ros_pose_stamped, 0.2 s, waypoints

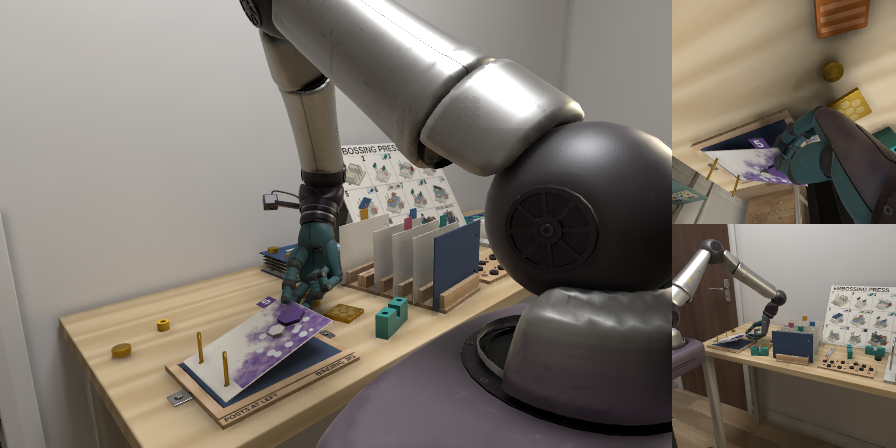R 461 -62 57, -42 85 -31, 2 -33 -94, 0, tips 14 41 124, 24 55 125, 6 55 125, -10 43 56, -22 42 51. Base. Camera -23 296 298, 71 -67 -21, -69 -72 -3
pose: {position: {x: 0.4609, y: -0.0622, z: 0.0567}, orientation: {x: -0.798, y: -0.134, z: 0.170, w: 0.562}}
gripper: {position: 0.0000}
thumb: {thumb_x: 0.0143, thumb_y: 0.0406, thumb_z: 0.1238}
index: {index_x: 0.0241, index_y: 0.0547, index_z: 0.1255}
middle: {middle_x: 0.0056, middle_y: 0.0550, middle_z: 0.1254}
ring: {ring_x: -0.0099, ring_y: 0.0432, ring_z: 0.0560}
little: {little_x: -0.0220, little_y: 0.0422, little_z: 0.0508}
base: {forward: 0.0000, left: 0.0000, turn_left: 0.000}

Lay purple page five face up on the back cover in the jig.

pose: {position: {x: 0.4609, y: -0.0621, z: 0.0567}, orientation: {x: -0.798, y: -0.134, z: 0.170, w: 0.562}}
gripper: {position: 0.0153}
thumb: {thumb_x: 0.0143, thumb_y: 0.0306, thumb_z: 0.1239}
index: {index_x: 0.0251, index_y: 0.0657, index_z: 0.1255}
middle: {middle_x: 0.0056, middle_y: 0.0650, middle_z: 0.1254}
ring: {ring_x: -0.0099, ring_y: 0.0422, ring_z: 0.0580}
little: {little_x: -0.0215, little_y: 0.0418, little_z: 0.0511}
base: {forward: -0.0001, left: -0.0002, turn_left: 0.000}
